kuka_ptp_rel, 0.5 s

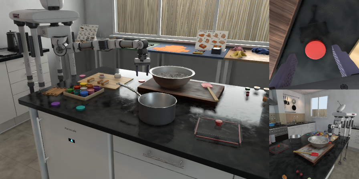R joints -47 96 90 41 86 95 41, 863 307 63, 0 -1 -100, -58 -81 0, 66. Torso joints 653. Base. Camera 1966 -871 557, -66 66 -36, 71 71 0

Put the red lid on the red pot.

PTP_REL {A1 -3.20, A2 -2.37, A3 0.82, A4 4.53, A5 0.78, A6 -2.55, A7 -1.17}
